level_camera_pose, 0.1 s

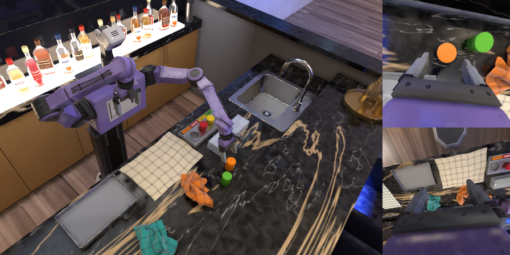R -209 826 865, 0 100 0, 66 0 75, 94. L 303 1169 890, 27 93 -26, -69 0 -72, 81. Base. Camera 1261, 6 73 68, 100 -8 0
R448707466500600500566500575094 L576792472527593474431500428081 B500500500

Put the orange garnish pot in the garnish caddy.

L576793472527593474431500427081
